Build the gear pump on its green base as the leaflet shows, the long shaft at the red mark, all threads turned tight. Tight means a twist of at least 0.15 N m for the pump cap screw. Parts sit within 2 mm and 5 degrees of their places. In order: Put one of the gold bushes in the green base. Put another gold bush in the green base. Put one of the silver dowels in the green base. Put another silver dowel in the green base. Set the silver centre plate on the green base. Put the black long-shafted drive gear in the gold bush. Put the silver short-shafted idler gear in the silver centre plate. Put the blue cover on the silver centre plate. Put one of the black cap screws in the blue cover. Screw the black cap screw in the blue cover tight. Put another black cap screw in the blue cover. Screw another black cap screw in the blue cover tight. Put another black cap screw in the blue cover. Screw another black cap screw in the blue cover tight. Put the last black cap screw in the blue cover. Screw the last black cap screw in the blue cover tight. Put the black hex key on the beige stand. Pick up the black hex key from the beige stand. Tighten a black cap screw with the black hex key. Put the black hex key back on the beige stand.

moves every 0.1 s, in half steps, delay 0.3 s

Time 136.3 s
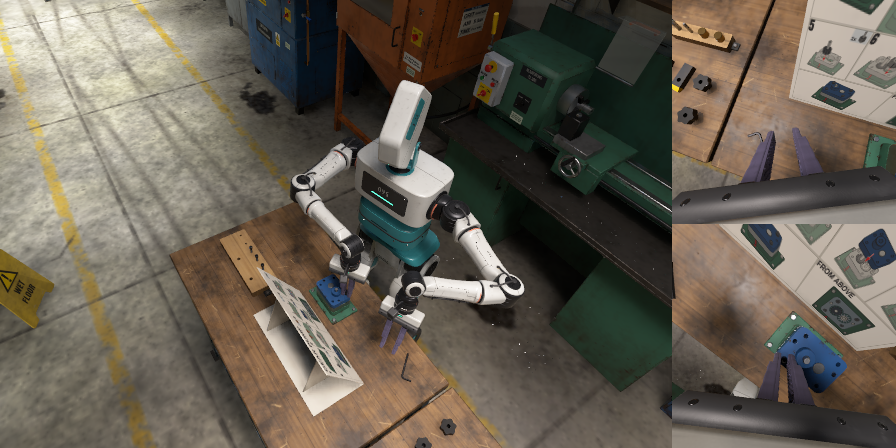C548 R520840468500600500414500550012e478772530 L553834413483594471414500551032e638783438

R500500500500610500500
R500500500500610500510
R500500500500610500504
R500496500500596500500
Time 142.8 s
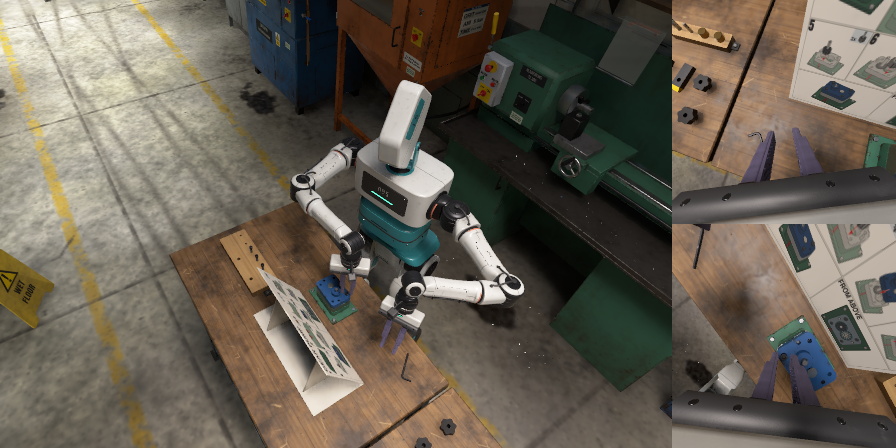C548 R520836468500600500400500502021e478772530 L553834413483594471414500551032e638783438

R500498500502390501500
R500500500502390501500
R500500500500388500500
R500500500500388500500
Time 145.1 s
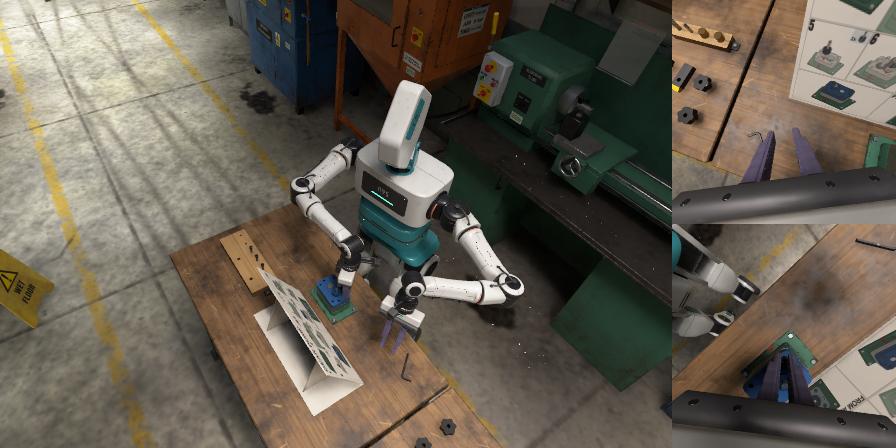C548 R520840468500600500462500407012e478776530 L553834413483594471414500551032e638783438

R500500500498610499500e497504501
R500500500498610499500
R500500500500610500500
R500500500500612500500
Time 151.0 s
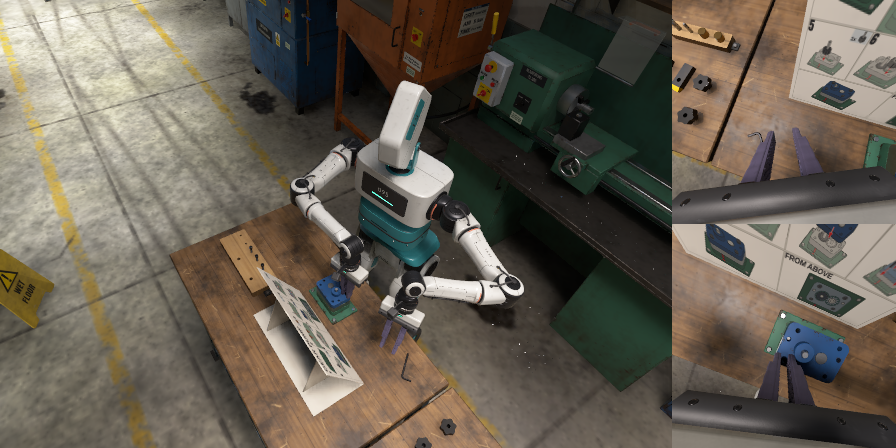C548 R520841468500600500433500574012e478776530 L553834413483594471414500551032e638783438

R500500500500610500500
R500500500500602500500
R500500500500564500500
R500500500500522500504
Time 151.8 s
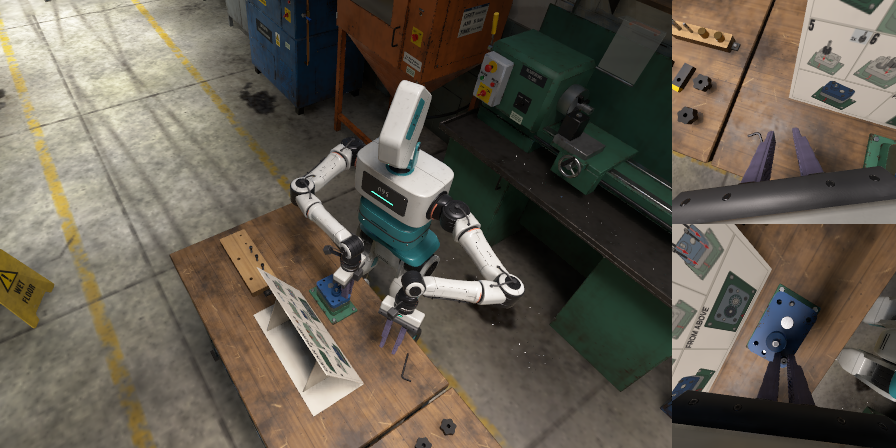C548 R520841468499600500557500582012e478776530 L553834413483594471414500551032e638783438

hold
hold
R500500500500500500510
R500500500500500500504
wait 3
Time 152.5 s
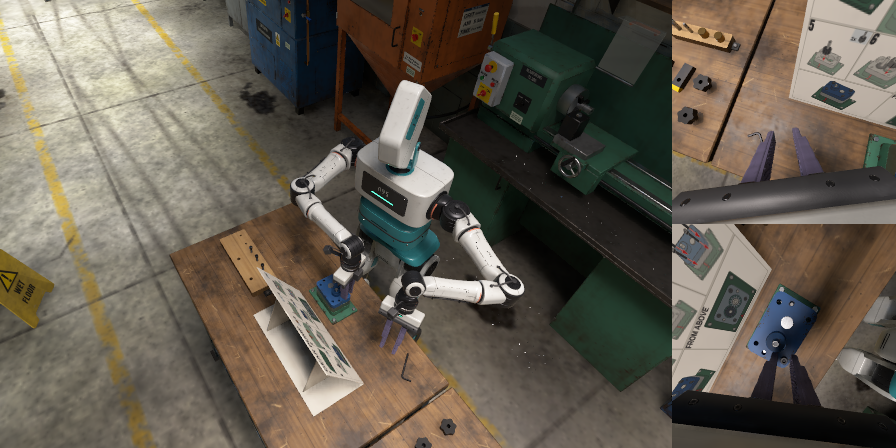C548 R520841468499600500557500582022e478776530 L553834413483594471414500551032e638783438

hold
R497470503500498500500
R487442506500492500500
R456444526500472500500
R424464547500452500514
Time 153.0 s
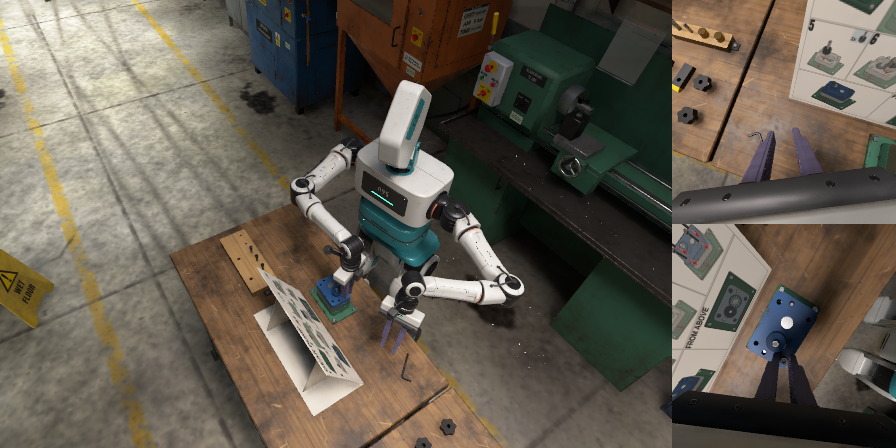C548 R520840468499600500557500582016e478776530 L553834413483594471414500551032e638783438

R402482556501440498500
R394494560503434499500
R394502562502432501500
R394508562502432501500
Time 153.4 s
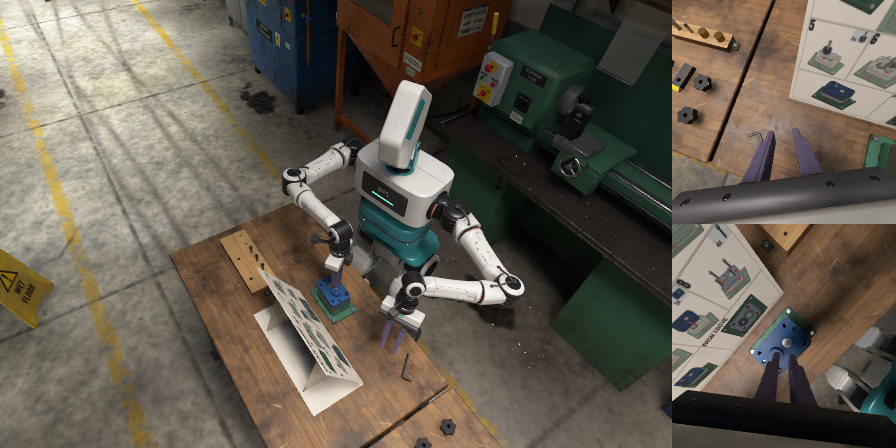C548 R508830475500600499533501594016e471771537 L553834413483594471414500551032e638783438

R392510562502432501500
R392510562501432503500
R392510562501430503500
R393510564502430501500
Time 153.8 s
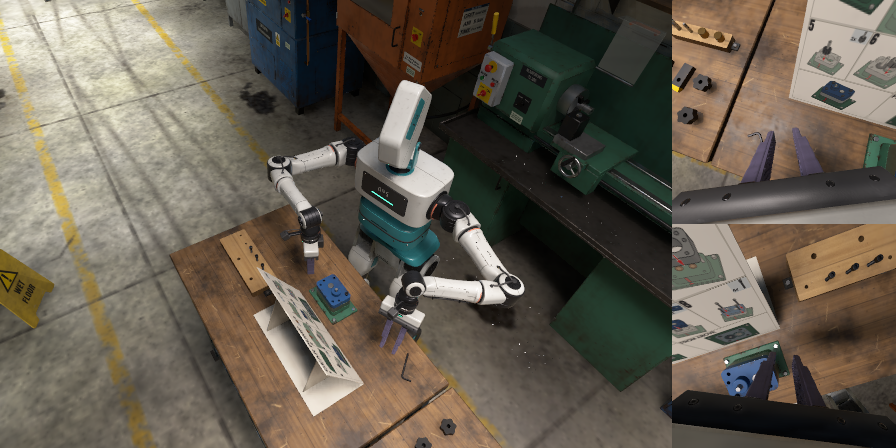C548 R484830489500600500482500598030e456773555 L553834413483594471414500551032e638783438

R391510563500432500500
R392512562500432500500
R394516560502432501500
R402518556501436503500
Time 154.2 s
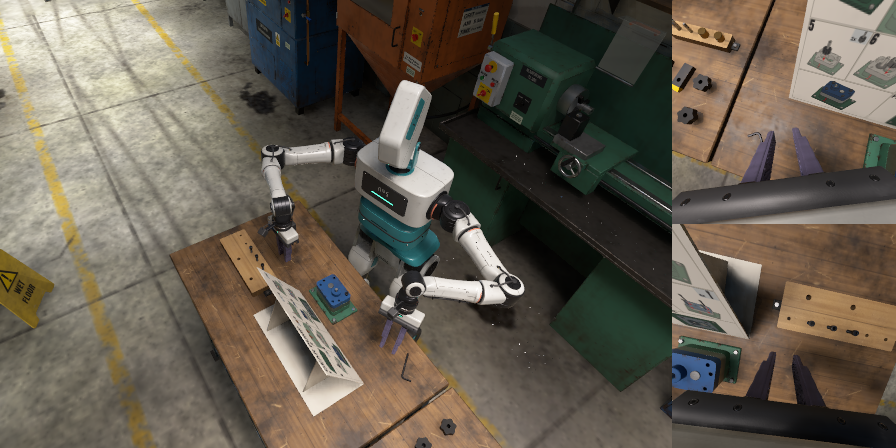C548 R460833503500600500434500575030e448776574 L553834413483594471414500551032e638783438

R420520545499448502500
R441522533500462500500
R456524526502472501500
R467526519501480503500
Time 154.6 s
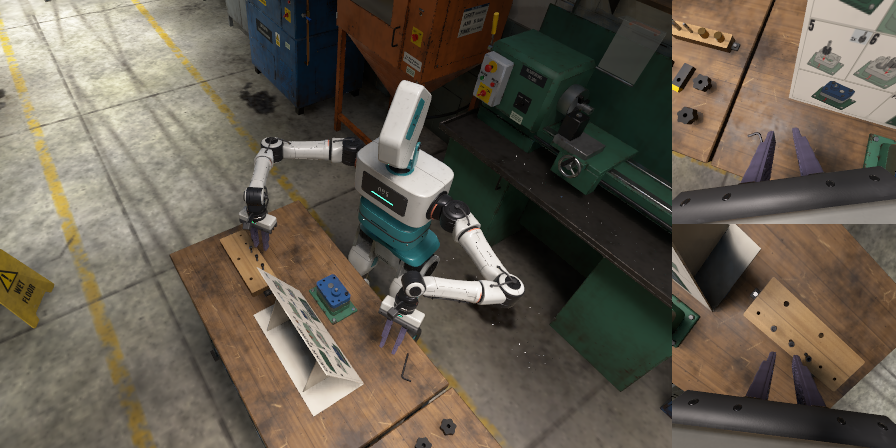C548 R437836516500600500407500535030e445778589 L553834413483594471414500551032e638783438

R480530510499488502500
R492530506500494500500
R497518503
R500506500
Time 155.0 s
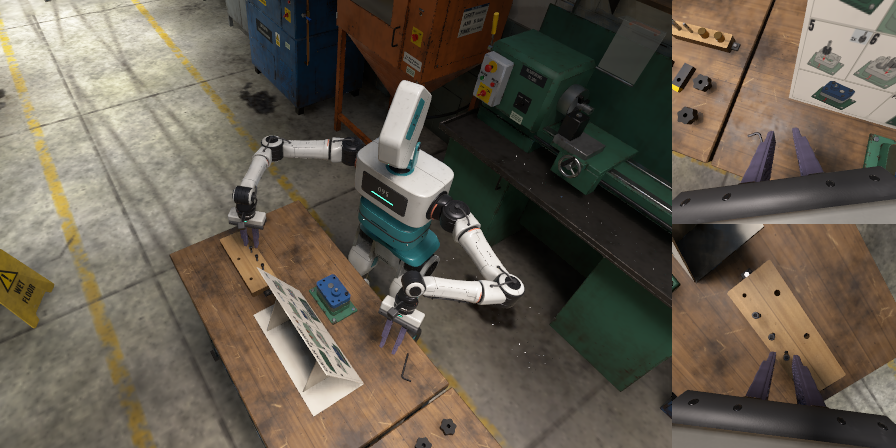C548 R428842522500600500401500516030e445781594 L553834413483594471414500551032e638783438

hold
hold
R498504499499498502500
R498506499499498502470
hold
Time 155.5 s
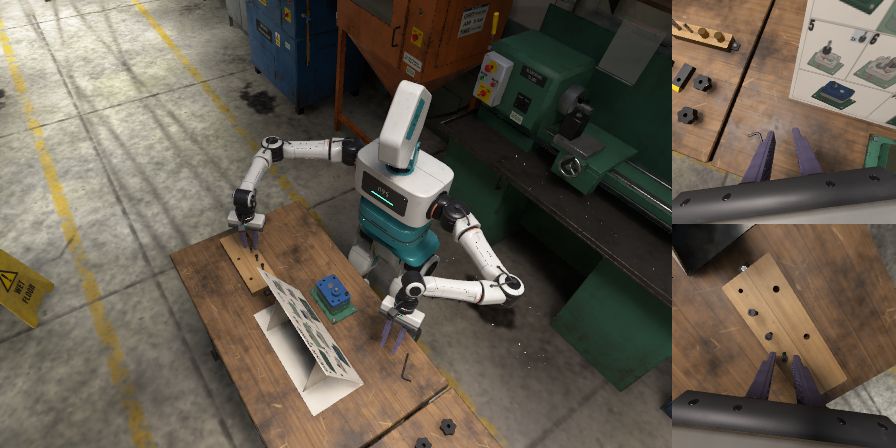C548 R428845522500600500401500515030e445782595 L553834413483594471414500551032e638783438

R500502500
hold
hold
hold
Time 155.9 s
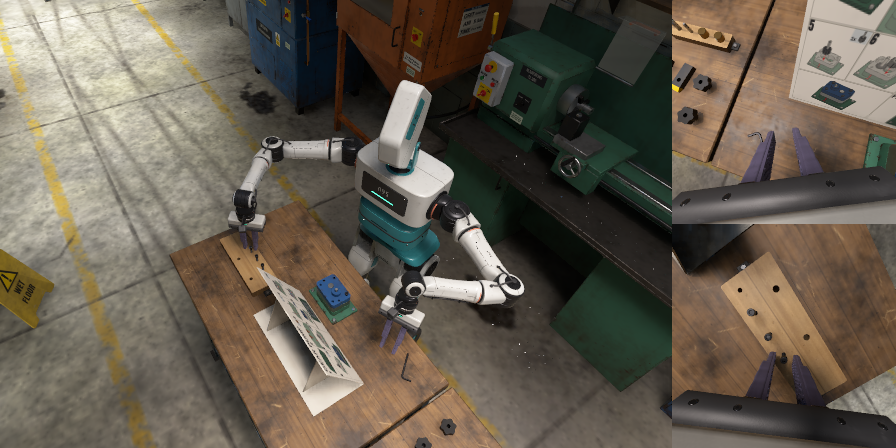C548 R427846522499600500401499514025e445782595 L553834413483594471414500551032e638783438

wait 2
R500470500
R503440497500496500500
R519420485500480500500
R541418471501458498500
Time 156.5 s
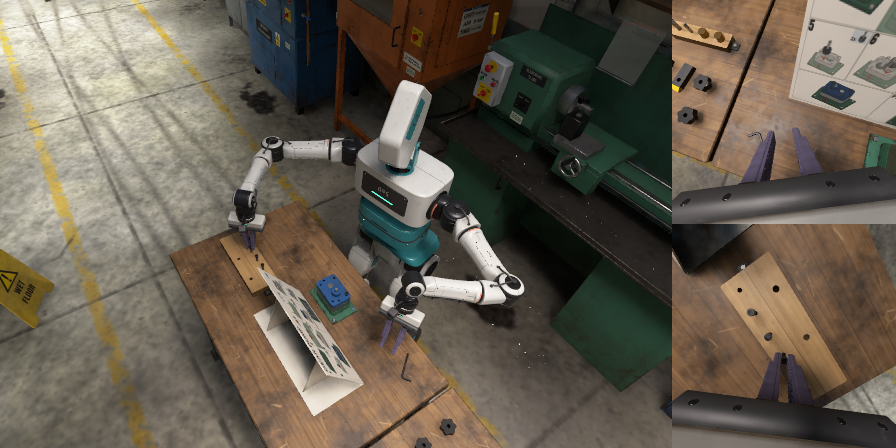C548 R427846522499600500401499514012e445782595 L553834413483594471414500551032e638783438

R562432453502432501500
R578454441502414501500
R587470432500404500500e509478434
R594482430501398498500
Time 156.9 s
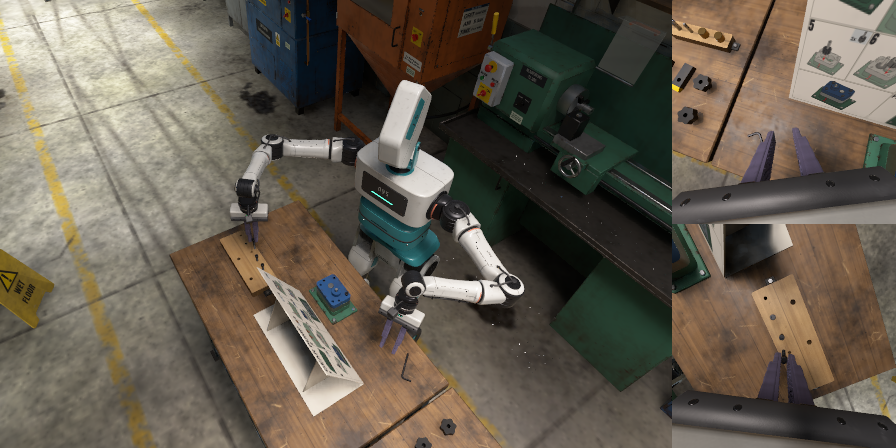C548 R433828517499600499400499490012e445777592 L553834413483594471414500551032e638783438

R595492428500394500500
R595496428500394500500
R595498428501394498500
R595498428501394498500
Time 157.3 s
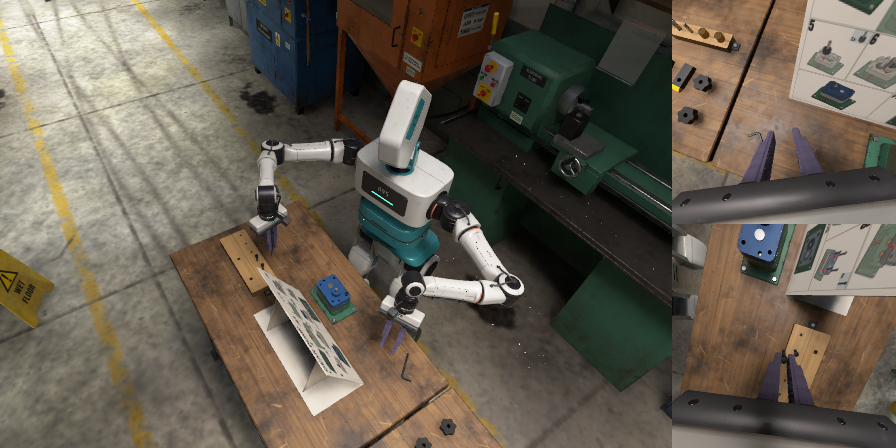C548 R453822502499600500435500424012e447772577 L553834413483594471414500551032e638783438

R597500428500394500500
R595498428498394499500
R595500428498394499500
R593502427500396500500
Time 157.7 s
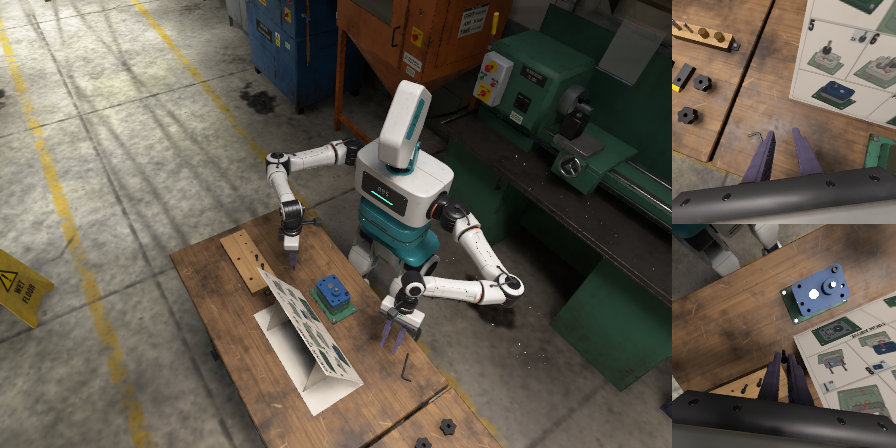C548 R475822486500600501512501401012e454772559 L553834413483594471414500551032e638783438

R584504435499406502500
R572506446498418499500
R553508458498438499500
R539510471498456499500
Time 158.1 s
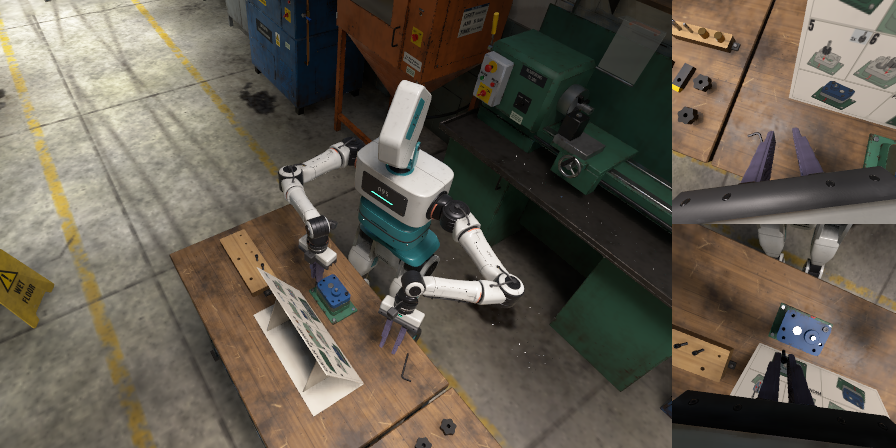C548 R496822470500600501580501440012e468770540 L553834413483594471414500551032e638783438

R526516479498470499500
R515520486500482500500
R508514494500492500500
hold
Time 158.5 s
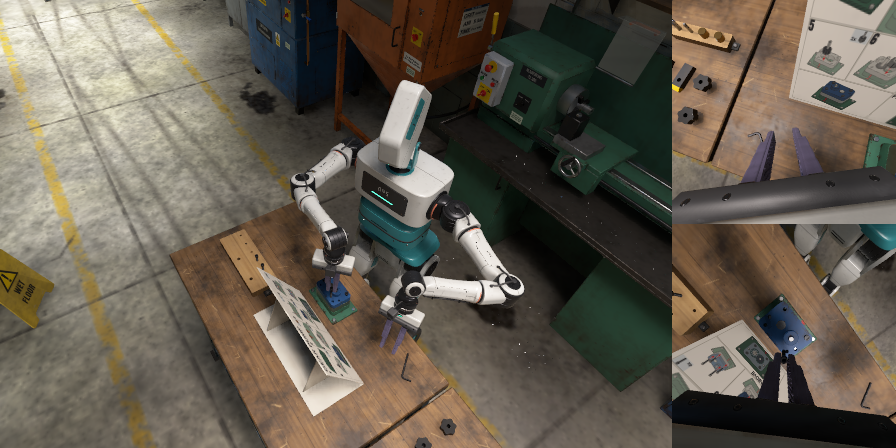C548 R507824462500600500598500480012e479770530 L553834413483594471414500551032e638783438

hold
hold
R500500500500496500500
R498502499500478500500
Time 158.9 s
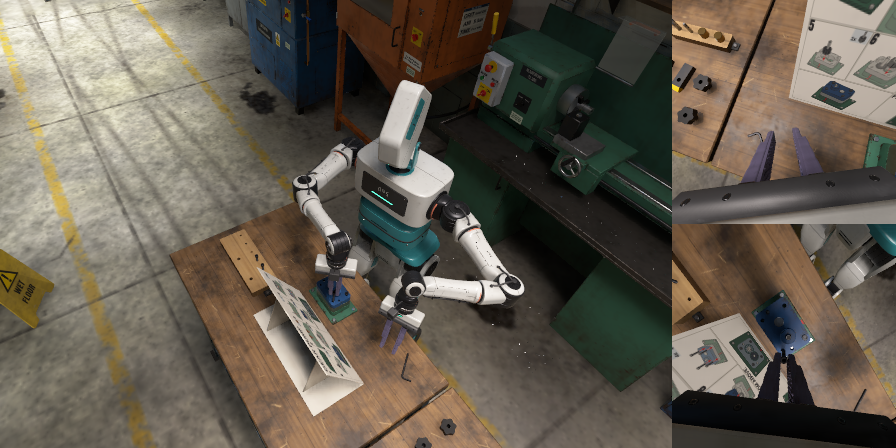C548 R509827460500600500599500485012e481772529 L553834413483594471414500551032e638783438

R497504501500464500500
R497506501500470500500
R497508501499484502500
R500510500
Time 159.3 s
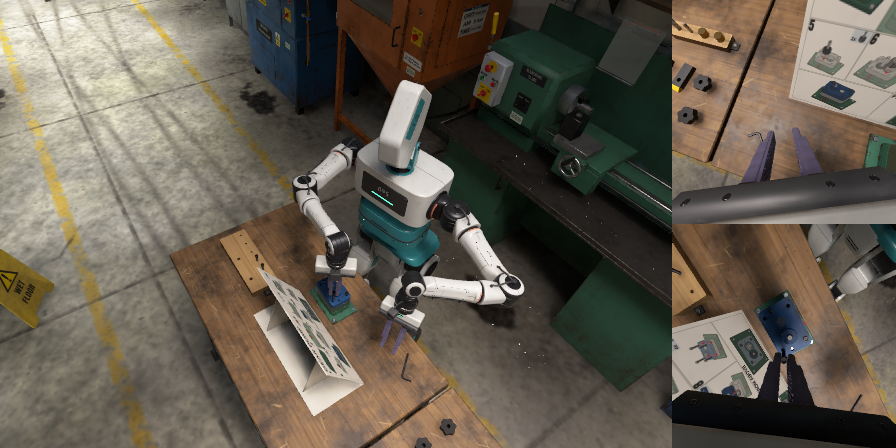C548 R509827460500600500600500497012e481772529 L553834413483594471414500551032e638783438

R500510500
R500510500
R500510500
R500512500
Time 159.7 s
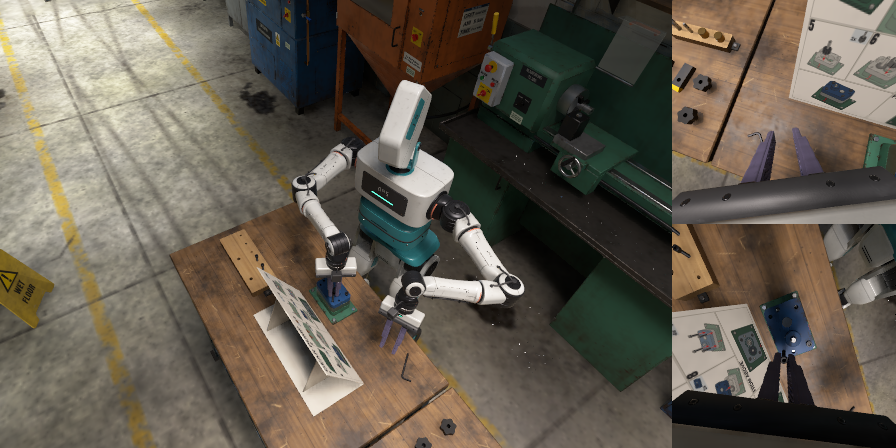C548 R508829460499600500600501508012e480773529 L553834413483594471414500551032e638783438

R500512500
R500510500
R500510500
R500512500
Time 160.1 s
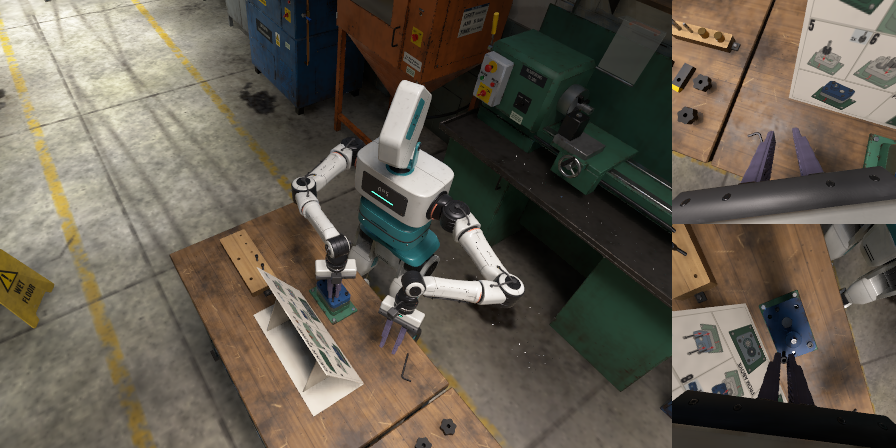C548 R508832461499600500600501507012e480774529 L553834413483594471414500551032e638783438

R500512500
R500510500
R500510500
R500510500
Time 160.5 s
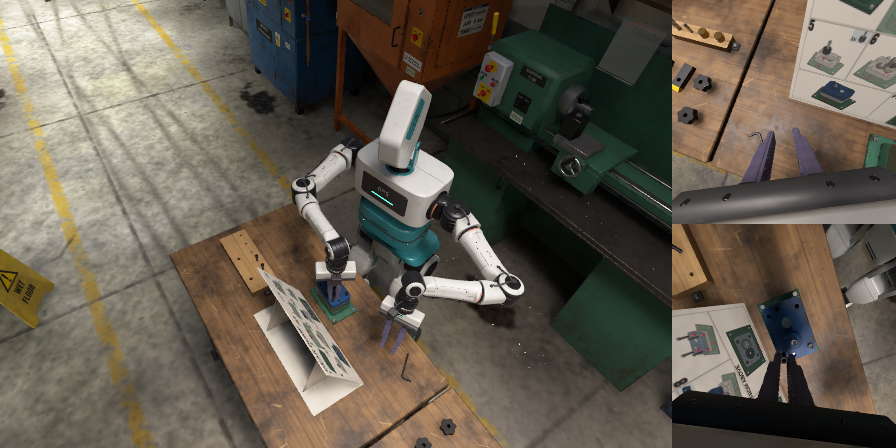C548 R508834461499600500600501507012e480775529 L553834413483594471414500551032e638783438

R500512500
R500512500
R500510500
R500510500
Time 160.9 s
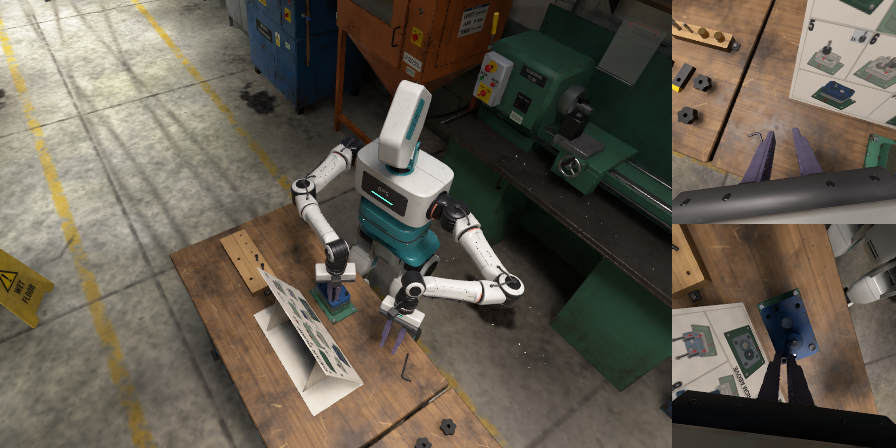C548 R508836460499600500600501507012e480777529 L553834413483594471414500551032e638783438

R500510500
hold
hold
R500502500500550500504
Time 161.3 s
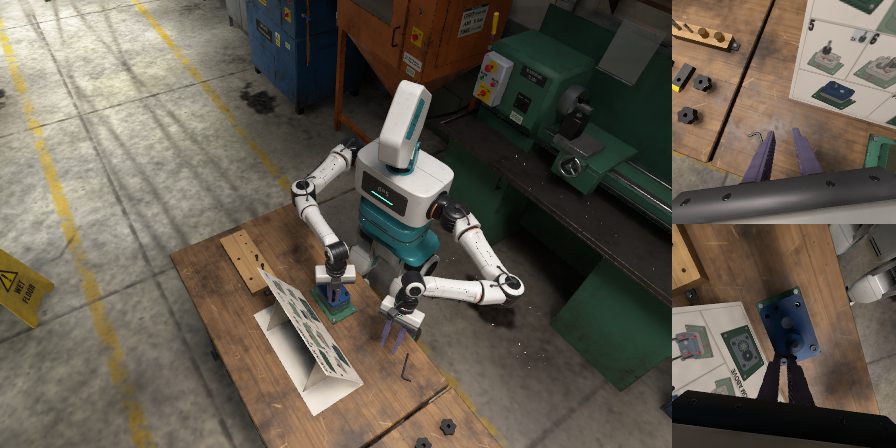C548 R508839460499600500600501507012e479778529 L553834413483594471414500551032e638783438

R499502497501598498500
R499500497501614498500
R498500499498616499500
R498500499497616501500
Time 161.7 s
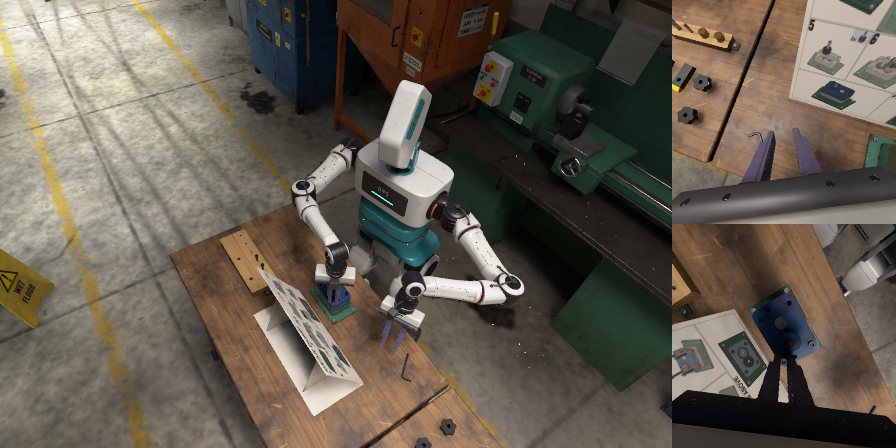C548 R508839460499600500598501481012e479778529 L553834413483594471414500551032e638783438

R498500499500616500500
R496500499500616500500
R496500499500616500500
R497500501498616499500
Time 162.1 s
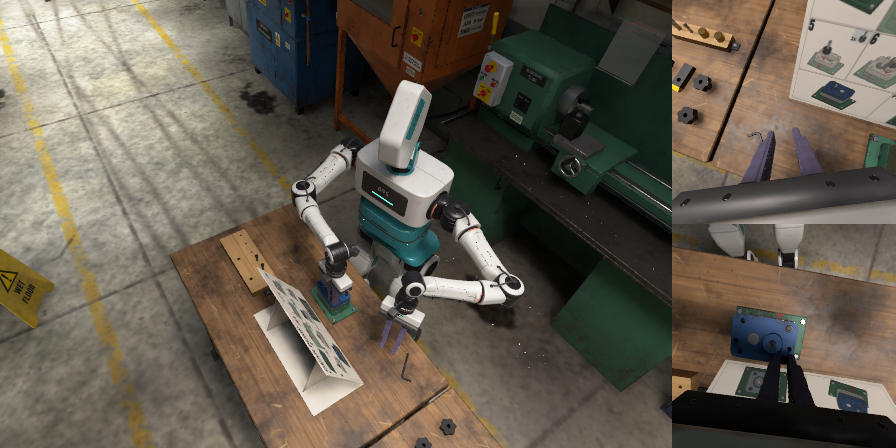C548 R509839460500600500547500412012e479778529 L553834413483594471414500551032e638783438

R497500501498616499500
R497500501500616500500
R497502501502616501500e503508497
R497502501500616500500
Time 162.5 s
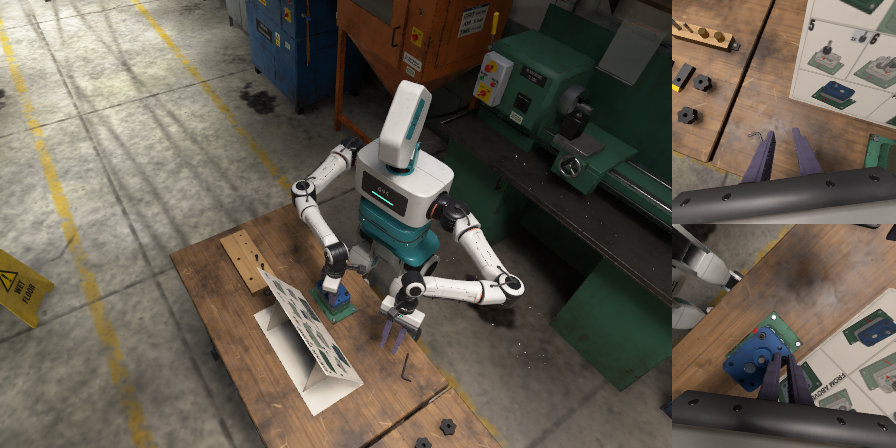C548 R508839460500600499461499408012e479778529 L553834413483594471414500551032e638783438

R497500501500616500500
R499502502500614500500
R499502502500614500500
R499502502500616500500
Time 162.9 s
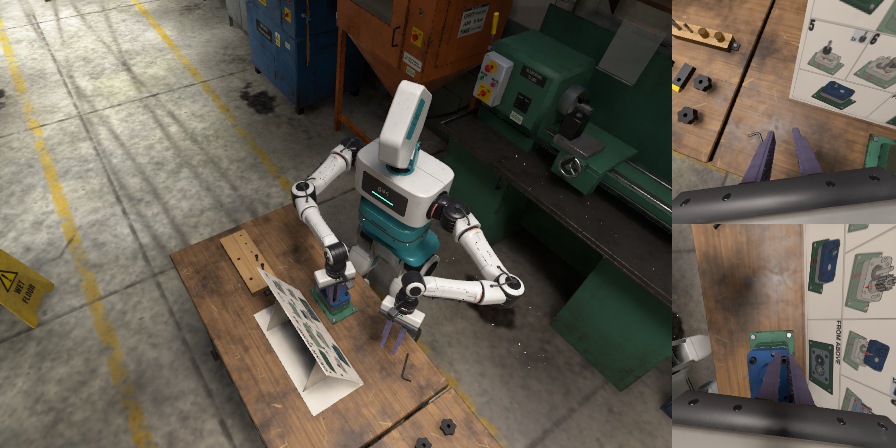C548 R508839460500600499404500473012e479780529 L553834413483594471414500551032e638783438

R499502502500616500500
R499502502500616500500
R499502502500616500510
R499502502501614498504e503512497
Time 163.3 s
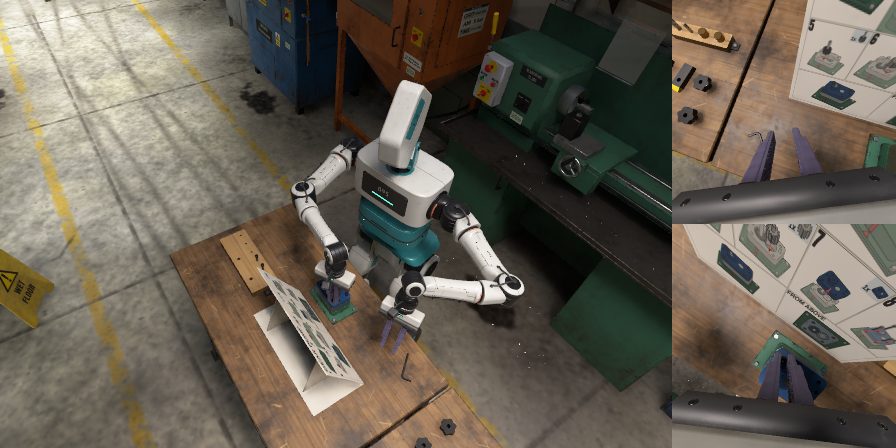C548 R508839460500600499418500558012e479780529 L553834413483594471414500551032e638783438

R499498502501598498500
R499486502502516501500
R503472503502428501500
R501472504502390501500
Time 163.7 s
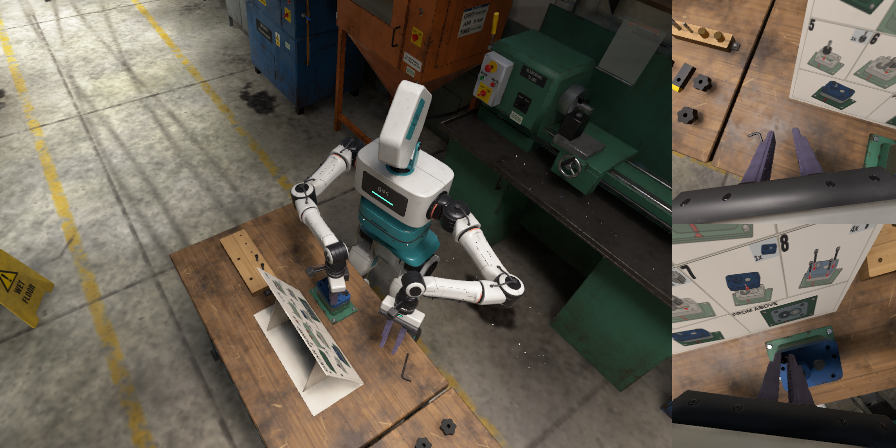C548 R508839460500600499491501600013e479781529 L553834413483594471414500551032e638783438

R499490502502382501505
R498502499502384501500
R500502500500384500500
R502500501500384500500
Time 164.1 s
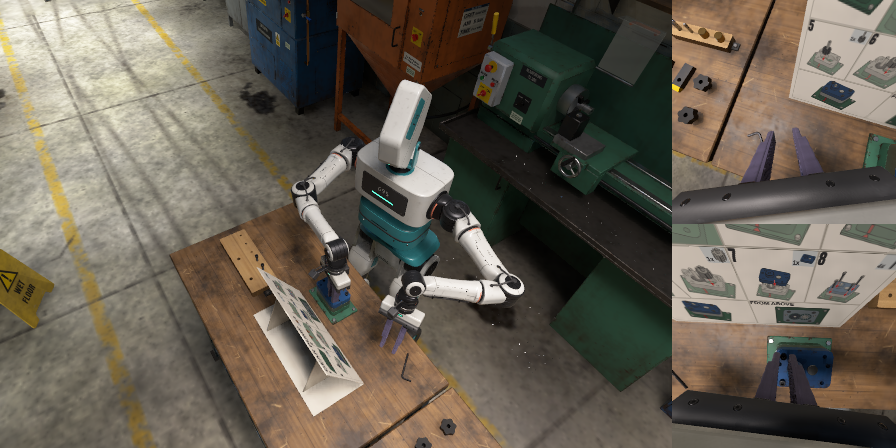C548 R508835460500600500444500583016e480779529 L553833413483594471414500551032e638783438

R500498500500384500500
R501500498500384500500
R500500500500384500500
R500500500500384500500
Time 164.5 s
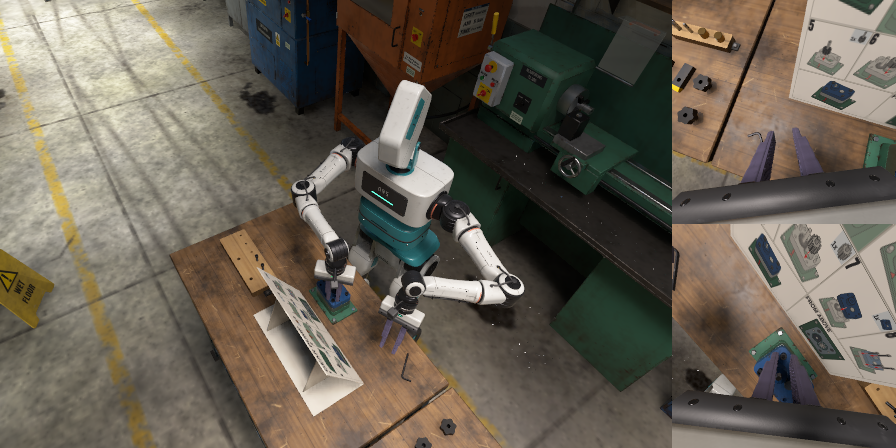C548 R508835460499600500400499508021e480778529 L553834413483594471414500551032e638783438

R498500499502384501500
R500500500502384501500
R502500501500384500500
R500500500500384500500
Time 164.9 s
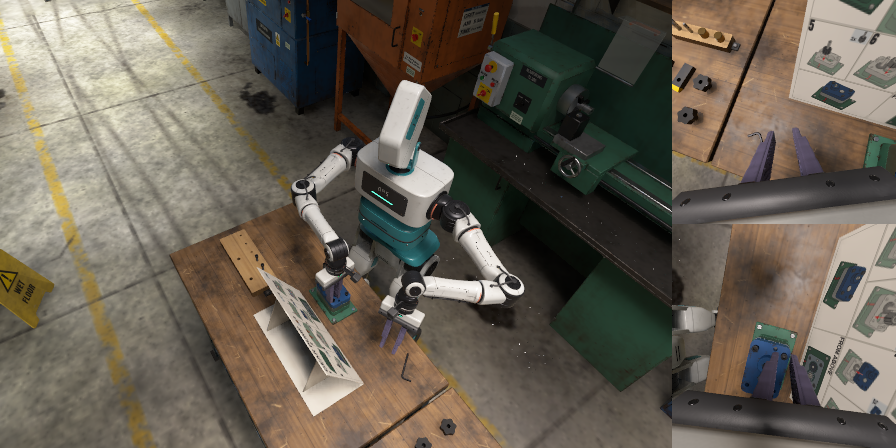C548 R508836460500600500431500427021e480777529 L553834413483594471414500551032e638783438

R498500499500384500500
R500500500502384501500
R500500500502384501500
R500500500500384500500
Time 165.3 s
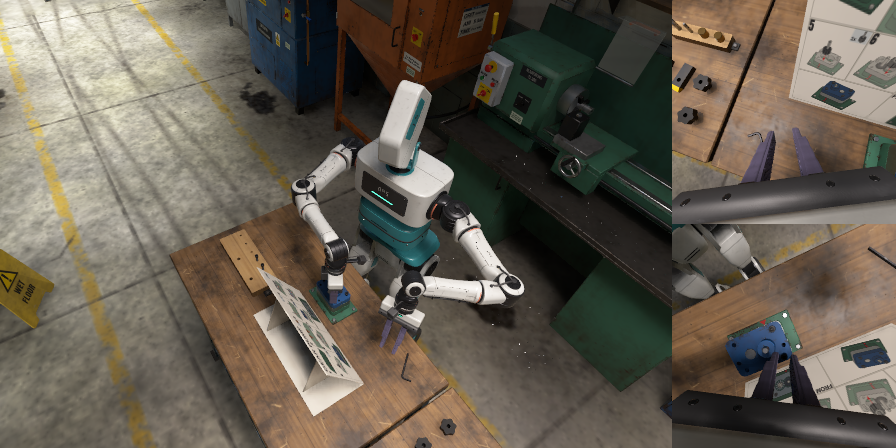C548 R508835460500600500514500401021e480777529 L553834413483594471414500551032e638783438

R500500500500384500500
R500500500500384500500
R500502500500392500500
R500516500500434500500
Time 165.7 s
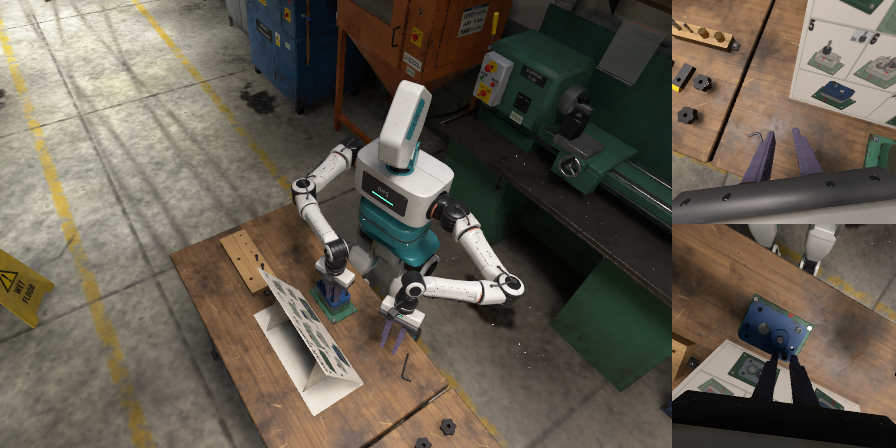C548 R508835460500600500586500449021e480776529 L553834413483594471414500551032e638783438

R500528500500478500487
R500520500
hold
hold
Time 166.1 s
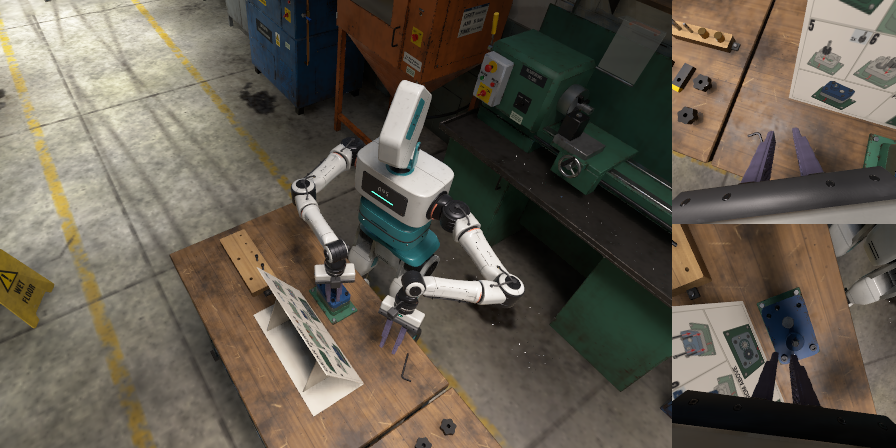C548 R508838460500600500599500510021e479777529 L553834413483594471414500551032e638783438

R500500500
hold
hold
hold
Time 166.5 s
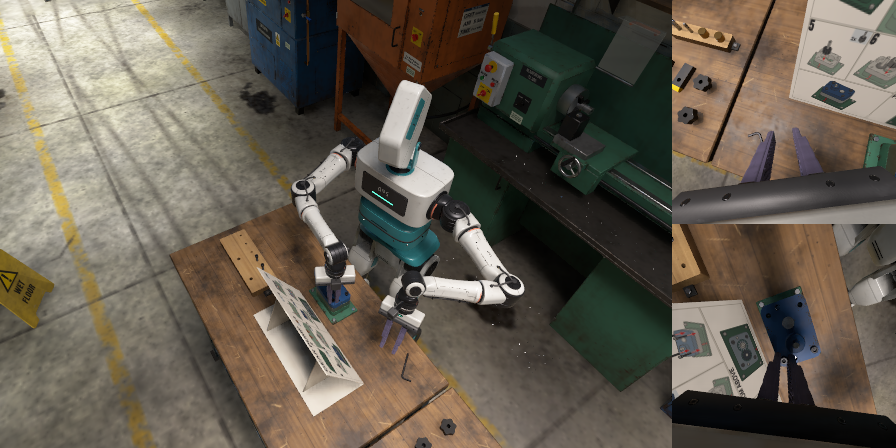C548 R508839460500600500599500510012e479778529 L553834413483594471414500551032e638783438

R498500499499550502500e501508498
R498500499500600500500
R498500499500614500500
R498500499500616500500
R498500499500616500500
R498500499500616500500
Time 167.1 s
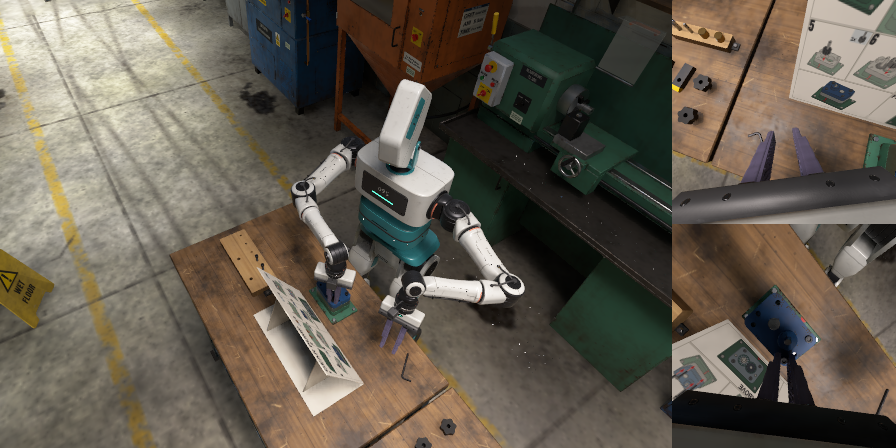C548 R508839460500600500593500463012e480779529 L553834413483594471414500551032e638782438

R498500499500616500500
R497500501498616499500
R497500501497616501500
R497500501500618500500
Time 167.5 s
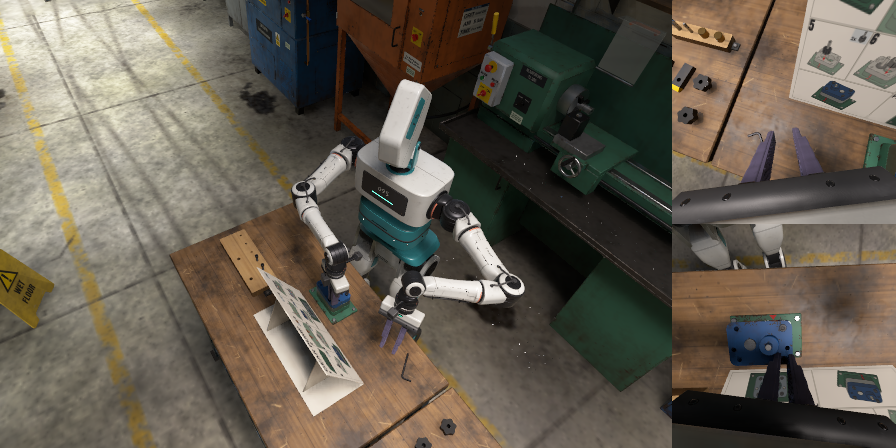C548 R508840460500600500529500404012e480779529 L553834413483594471414500551032e638782438

R499500502500616500500
R499500502500616500500
R499500502500616500500
R499500502500616500500
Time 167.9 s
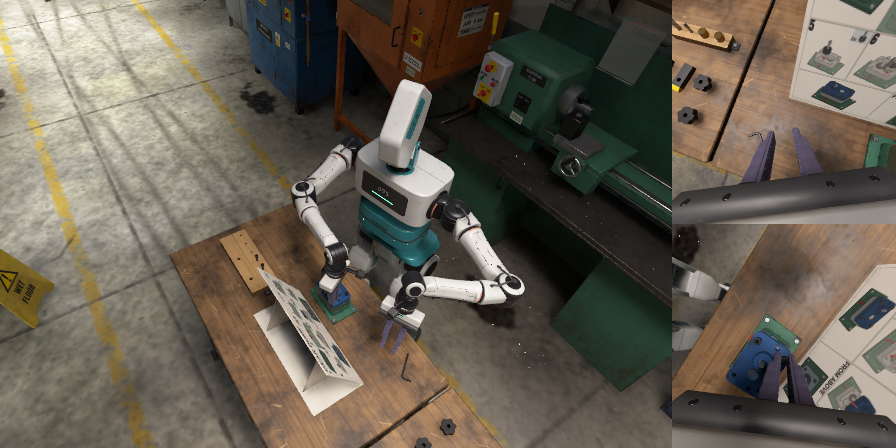C548 R508840460500600500443500418012e479780529 L553834413483594471414500551032e638782438

R499500502500616500500e503510497
R499500502500616500500
R499500502500616500500
R499500502500616500500
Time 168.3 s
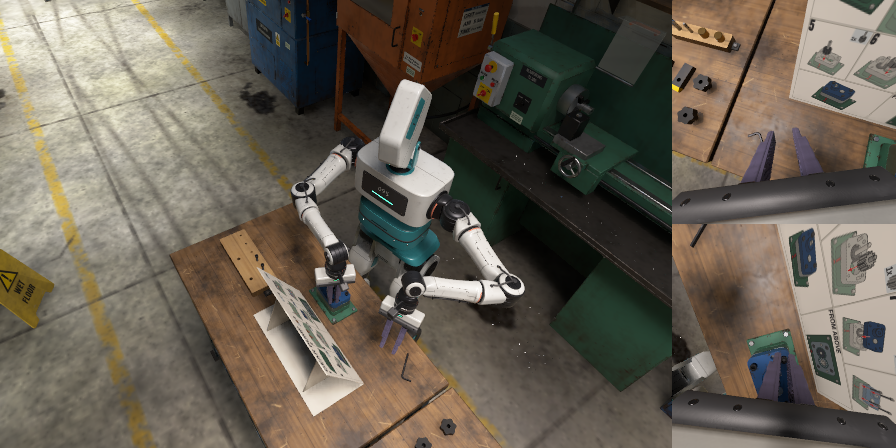C548 R508840460500600500400500493012e479780529 L553834413483594471414500551032e638782438

R497500501500616500500
R497500501500616500510
R497500501500616500504
R499498502500600500500
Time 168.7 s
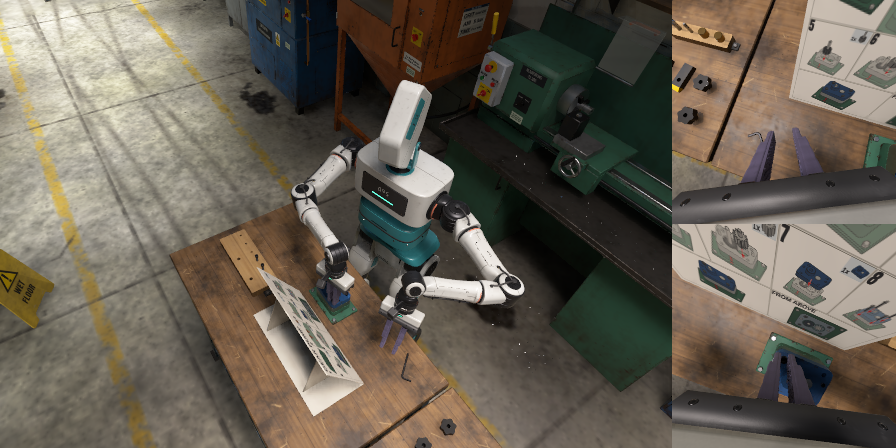C548 R508840460499600500433500574012e480782529 L553834413483594471414500551032e638783438

R499484502500518500500
R500472500500428500500
R498474506502388501500
R501490503502382501505
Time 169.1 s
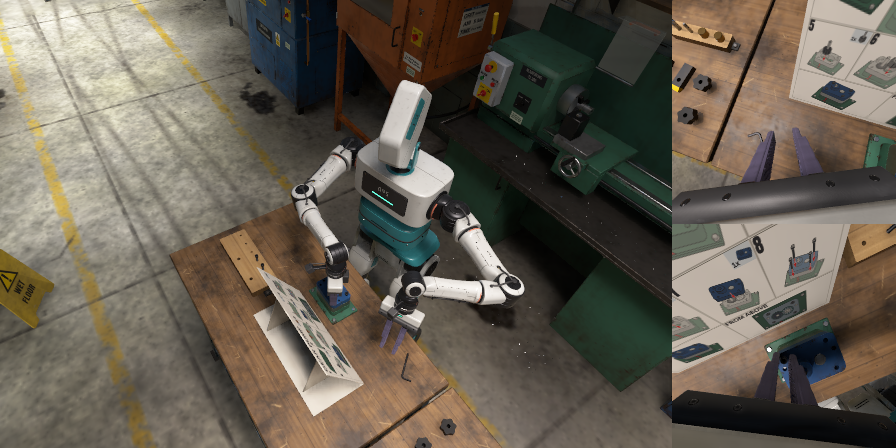C548 R508840460500600499500501600020e480783529 L553834413483594471414500551032e638783438

R501500498502384501500
R501502498502384501500
R500500500500384500500
R500500500500384500500
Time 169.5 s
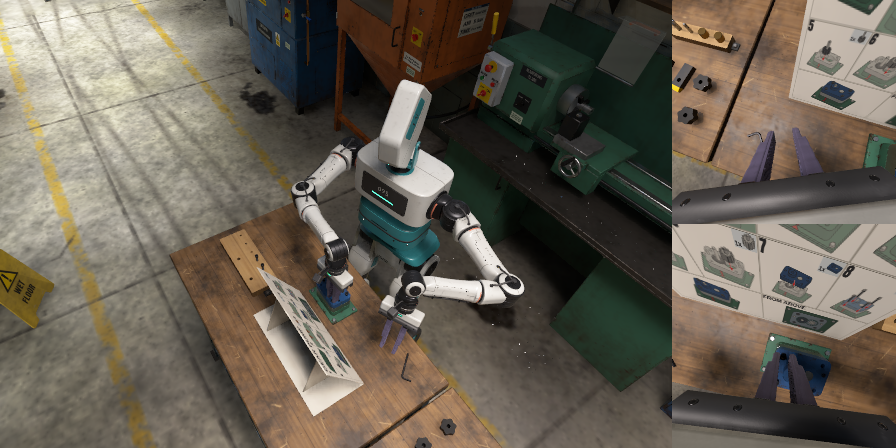C548 R508836460500600500427500568016e480779529 L553834413483594471414500551032e638783438

R500500500500384500500e498506499
R500500500500384500500
R500500500500384500500
R500500500502384501500
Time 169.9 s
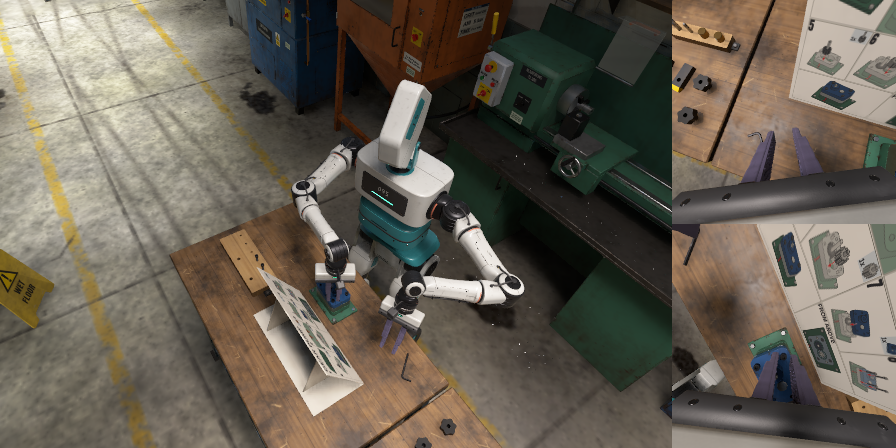C548 R508836460499600500401499486021e480778529 L553834413483594471414500551032e638783438

R500500500502384501500
R500500500500384500500
R500500500500384500500
R500500500500384500500
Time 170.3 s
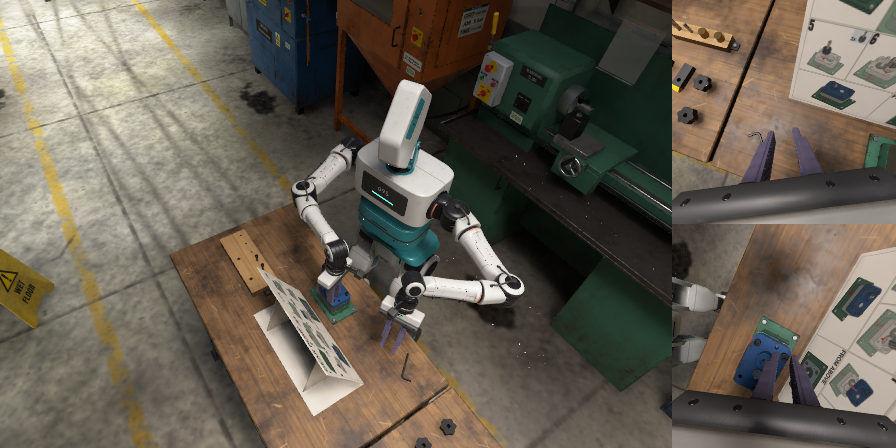C548 R508836460499600500450500414021e480778529 L553834413483594471414500551032e638782438

R500500500502384501500
R500500500502384501500
R500500500500384500500
R500500500500384500500
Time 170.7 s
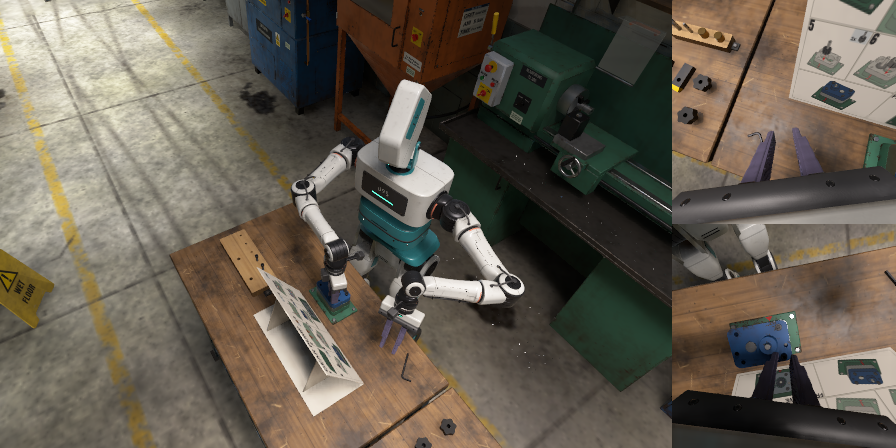C548 R508836460500600500536500407021e480777529 L553834413483594471414500551032e638782438

R500500500502384501500
R500502500502392501500
R500516500500434500500
R500526500500478500487
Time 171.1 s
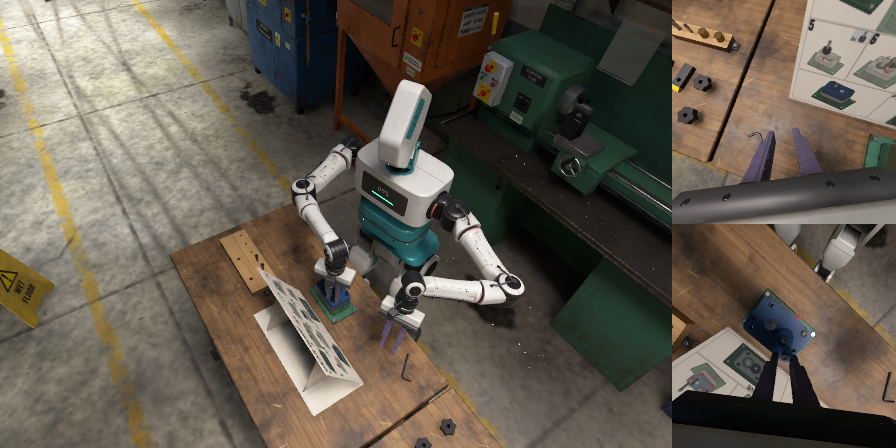C548 R508836460500600500595500470021e480777529 L553834413483594471414500551032e638782438

R500520500
hold
hold
hold
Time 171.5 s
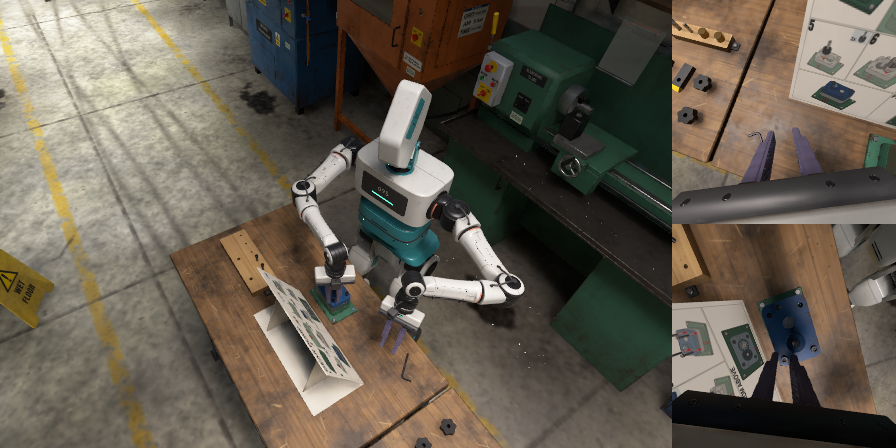C548 R508839460500600500599500511021e480778529 L553834413483594471414500551032e638782438

hold
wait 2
R499500502498550499500
R499500502498600499500e496508501
R499500502500614500500
